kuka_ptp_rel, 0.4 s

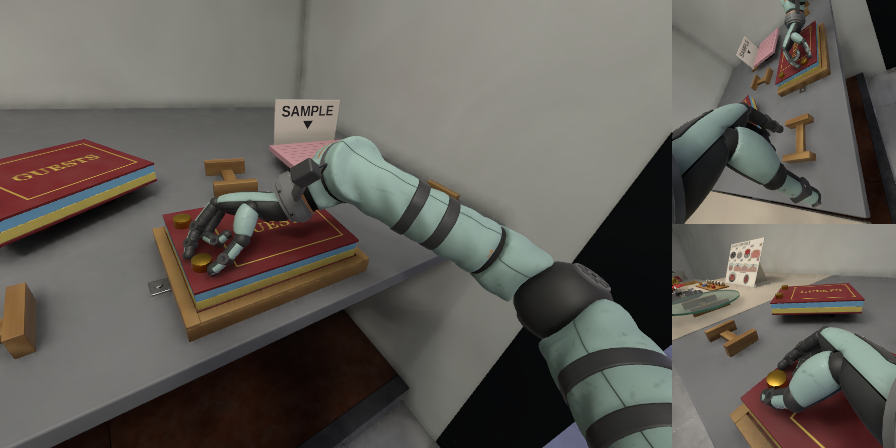R joints 94 56 -50 90 136 -65 44, 593 -14 69, -47 60 -64, 79 62 0, 17, tips 13 19 105, 13 60 106, 5 37 62. L joints 124 111 -61 121 149 -92 35, 449 272 173, 0 0 -100, -77 64 0, 53, tips 13 6 105, 13 -85 105, 5 -36 63. Torso joints 70. Base. Head -22 12. Camera 293 -34 319, 75 -36 -55, -34 -93 15

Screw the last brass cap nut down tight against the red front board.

R: PTP_REL {A1 -0.08, A2 0.00, A3 -0.01, A4 0.08, A5 -0.17, A6 0.06, A7 -0.06}
R: GRIP(8.0)
R: SET_thumb({thumb_x 0.1, thumb_y 5.9, thumb_z 0.0})
R: SET_index({index_x 0.2, index_y -6.8, index_z -0.1})
L: GRIP(53.6)
